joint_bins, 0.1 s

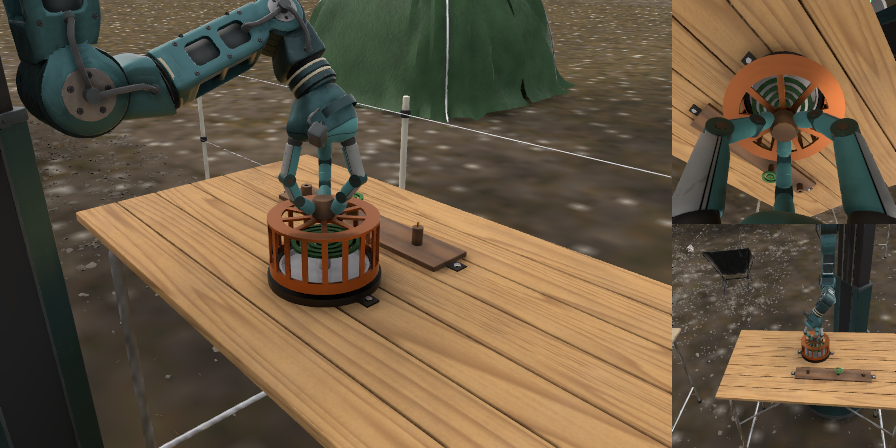R joints -52 -5 113 -38 -94 -113, 310 185 121, 0 0 -100, -93 37 0, 27, tips 0 -22 151, 19 11 151, -19 11 151. Torso joints 811. Base. Camera 453 -519 411, -16 90 -41, 98 17 0

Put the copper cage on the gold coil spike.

128 128 131 128 127 125 45 128 125 129 132 130 130 124 131 130 128 128 128 128
